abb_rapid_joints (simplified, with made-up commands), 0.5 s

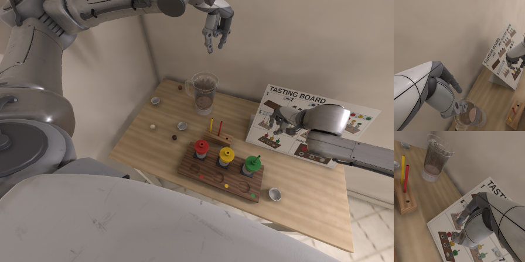R joints 55 62 -82 125 29 -51 63, 564 -155 173, 0 0 -100, 85 52 0, 11, tips 15 32 134, 16 70 135, 7 47 80, -11 43 71. L joints 71 63 -48 130 71 -80 51, 585 137 453, 0 0 -100, -86 50 0, 12, tips 15 -31 134, 17 -71 135, 7 -47 80, -11 -44 71. Torso joints 922. Base. Head 21 58. Camera 121 24 726, 49 19 -85, 35 -94 0
T_ROB_R: MoveAbsJ [54.7,62.2,-82.1,125.4,29.0,-51.2,63.5], v10, fine, tool0;
T_ROB_R: g_MoveTo 10.7;
T_ROB_R: Set_thumb [15.4,31.5,134.1];
T_ROB_R: Set_index [16.4,69.7,135.1];
T_ROB_R: Set_middle [6.8,47.1,80.2];
T_ROB_R: Set_ring [-10.6,43.2,71.4];
T_ROB_L: MoveAbsJ [70.6,63.1,-47.8,130.3,71.3,-79.6,51.5], v10, fine, tool0;
T_ROB_L: g_MoveTo 11.8;
T_ROB_L: Set_thumb [15.3,-30.7,133.9];
T_ROB_L: Set_index [16.7,-70.7,135.4];
T_ROB_L: Set_middle [7.1,-46.7,79.5];
T_ROB_L: Set_ring [-10.6,-43.6,70.9];
Set_torso [922.2];
Set_base [0.0,0.0,0.0];
Set_head [20.7,58.3];

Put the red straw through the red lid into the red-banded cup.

T_ROB_R: MoveAbsJ [61.6,46.7,-82.6,125.4,29.7,-64.8,70.5], v300, fine, tool0;
T_ROB_R: Set_thumb [15.0,31.4,134.1];
T_ROB_R: Set_index [16.1,70.2,135.1];
T_ROB_R: Set_middle [6.7,46.3,80.1];
T_ROB_R: Set_ring [-10.6,43.2,71.7];
T_ROB_L: MoveAbsJ [70.6,63.2,-47.8,130.4,71.3,-79.6,51.5], v10, fine, tool0;
T_ROB_L: g_MoveTo 12.0;
T_ROB_L: Set_thumb [15.3,-30.3,134.2];
T_ROB_L: Set_index [16.7,-70.8,135.3];
T_ROB_L: Set_middle [7.1,-46.8,79.7];
T_ROB_L: Set_ring [-10.5,-43.4,70.7];
Set_base [0.0,-0.2,0.0];
Set_head [20.6,58.1];
